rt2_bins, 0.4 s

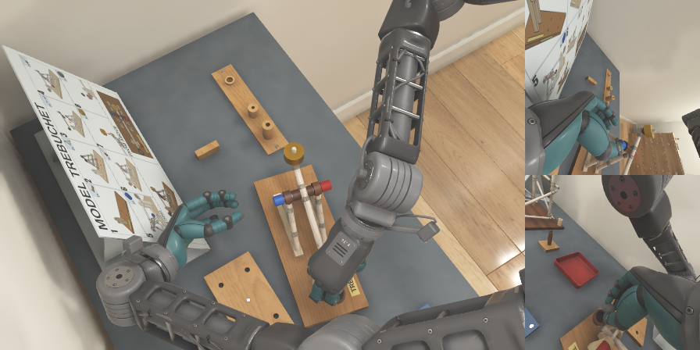R 323 223 137, 0 1 -100, 39 92 0, 13, tips 16 32 124, 24 60 125, 6 60 125, -10 43 55. L 525 165 164, -77 -64 -1, -56 66 50, 30, tips 15 -24 124, 24 -69 125, 7 -70 125, -10 -40 66. Base. Camera 288 535 1108, 20 -42 -89, -93 -36 -4

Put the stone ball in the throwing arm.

0 127 125 111 128 128 128 255 128 128 128 128 128 128 128 128 128 128 128 128 128 128 128 128 128 128 174 128 128 128 128 128 128 128 128 128 128 128 128 128 128 128
